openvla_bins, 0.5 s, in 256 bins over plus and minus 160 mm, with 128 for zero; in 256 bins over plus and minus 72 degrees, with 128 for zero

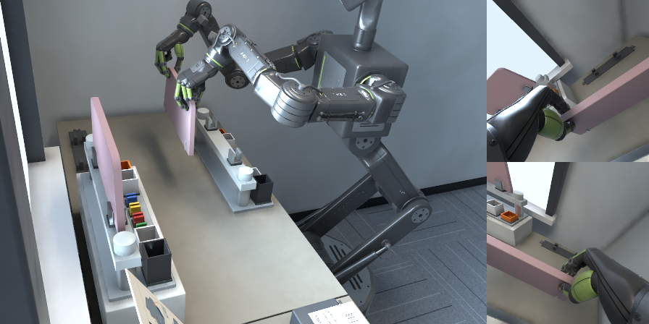R -237 -288 1534, -2 94 33, -93 11 -35, 10, tips 17 31 125, 28 55 126, 6 56 125, -10 43 56, -22 42 51. L -154 -166 1360, -11 84 53, 92 -11 37, 10, tips 12 -33 124, 18 -57 125, 4 -58 125, -10 -43 56, -22 -42 51. Base. Camera 879, 10 -84 -53

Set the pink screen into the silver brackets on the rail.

211 118 109 129 127 127 0 128 129 127 128 129 129 128 128 128 128 128 128 128 128 128 214 118 109 128 127 128 0 128 128 128 128 128 128 128 128 128 128 128 128 128 128 128 128 128 128
